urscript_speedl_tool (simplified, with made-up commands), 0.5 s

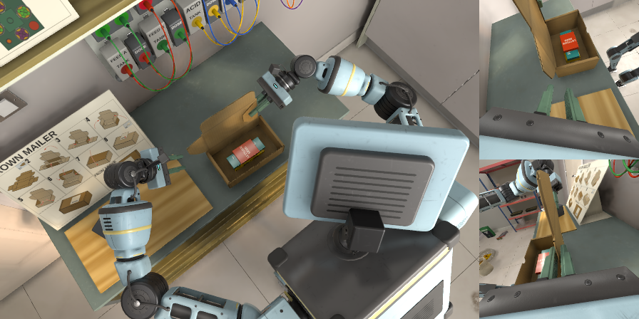R -9 1011 470, -77 31 -56, -58 1 81, 8. L -227 1018 306, 54 75 38, 21 32 -92, 23. Base. Camera 1165, -4 95 29, 100 4 0

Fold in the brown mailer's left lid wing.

right: speedl(in_tool([0.000, 0.000, 0.000, 0.00, 0.00, 0.00]), a=5)
right: rq_move(235)
left: speedl(in_tool([-0.026, -0.109, 0.003, 0.12, 0.39, -0.85]), a=5)
left: rq_move(173)
set_base([0.000, 0.000, 0.000])
